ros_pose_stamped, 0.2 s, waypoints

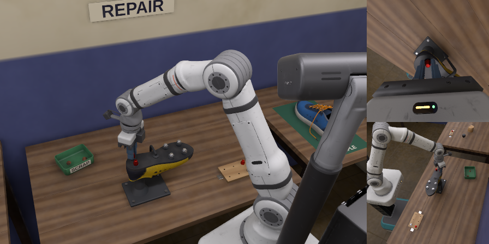R 534 205 195, 1 0 -100, 60 -80 0, 15. Base. Camera -260 609 1057, 61 -48 -63, -58 -81 6
pose: {position: {x: 0.5344, y: 0.2055, z: 0.1947}, orientation: {x: 0.949, y: 0.315, z: 0.005, w: 0.000}}
gripper: {position: 0.0151}
base: {forward: 0.0000, left: 0.0000, turn_left: 0.000}

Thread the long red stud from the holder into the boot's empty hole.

pose: {position: {x: 0.5345, y: 0.2055, z: 0.1945}, orientation: {x: 0.949, y: 0.315, z: 0.005, w: 0.000}}
gripper: {position: 0.0301}
base: {forward: -0.0002, left: 0.0000, turn_left: 0.000}
